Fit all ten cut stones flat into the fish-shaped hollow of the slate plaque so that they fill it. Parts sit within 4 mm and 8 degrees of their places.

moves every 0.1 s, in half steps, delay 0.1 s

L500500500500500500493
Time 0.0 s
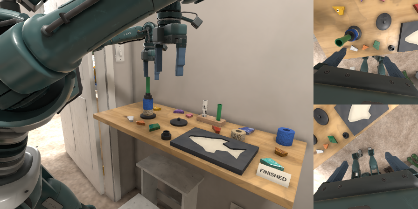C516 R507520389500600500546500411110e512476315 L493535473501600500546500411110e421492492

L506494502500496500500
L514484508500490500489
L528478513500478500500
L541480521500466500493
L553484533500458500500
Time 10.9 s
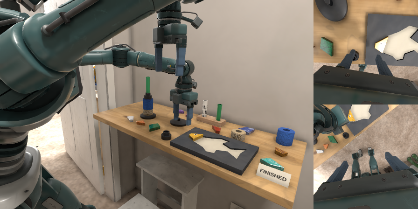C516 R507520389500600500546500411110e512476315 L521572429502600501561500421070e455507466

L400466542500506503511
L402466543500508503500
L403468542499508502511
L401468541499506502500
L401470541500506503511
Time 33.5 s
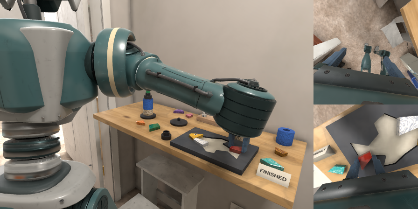C516 R571587397500600501437499578038e538528329 L373552459500600501600500496110e303499432

R502500501500500500506
hold
hold
hold
hold
R498484499e497504498
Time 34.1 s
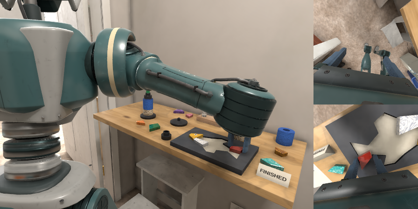C516 R571587397500600501437499578044e538528329 L373552459500600501600500496110e303499432

R498470499e498500499
R495468504500492500500e502496501
R491472508500482500500e505492504
R482476514500468500500e505492504
R474480521500456500500e507494508
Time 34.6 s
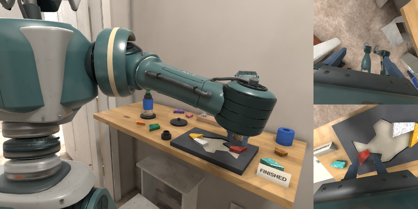C516 R569579399500600501428499569044e538527329 L373552459500600500600500496110e303499432

R464484528499444502500e510494510
R457486533499438502503e514492515
R456488535500436500500e514492515
R456490535500438500500e515492519
R455492533500438500500e515492519
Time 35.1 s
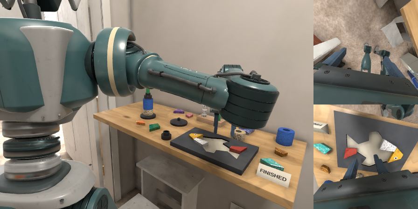C516 R558575407500600500402500520047e542525333 L373552459500600500600500496110e303499432

R455494533500438503500e516492522
R456496535500436503500e518490526
R456496535502436501500e518490529
R455498533500438500500e519488527
R453498535500438500500e520490533
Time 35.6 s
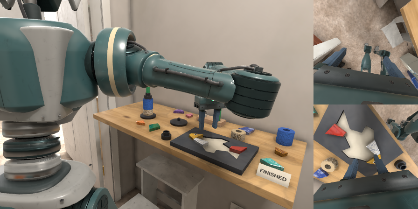C516 R545574416500600500408499462047e546522340 L373552459500600500600500496110e303499432

R456498535499438502500e521490539
R456498535500436503503e520488540
R455500536502436501500e520486540
R453500535502436501500e519486545
R455502533500436500500e518488549
